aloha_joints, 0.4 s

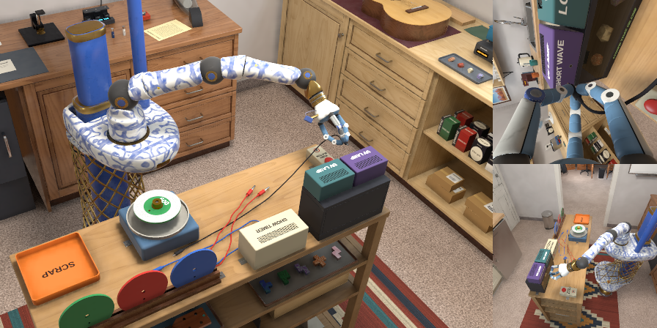R joints -48 64 -5 35 -48 51 -84, 694 458 212, 83 -4 -56, -48 45 -75, 6, tips 0 -11 144, 9 6 145, -9 6 145. Torso joints 542. Base. Camera 1576 -860 1385, -55 53 -64, 67 74 5
[-0.837, 1.120, -0.080, 0.605, -0.836, 0.890, -1.460, 0.04, 0.000, -0.011, 0.144, 0.009, 0.006, 0.145, -0.009, 0.006, 0.145, 0.542, 0.000, 0.000, 0.000]

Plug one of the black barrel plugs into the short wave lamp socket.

[-0.817, 1.229, -0.053, 0.465, -0.836, 0.819, -1.512, 0.22, 0.000, 0.009, 0.131, -0.029, -0.010, 0.109, 0.028, -0.011, 0.108, 0.542, 0.000, 0.000, 0.000]
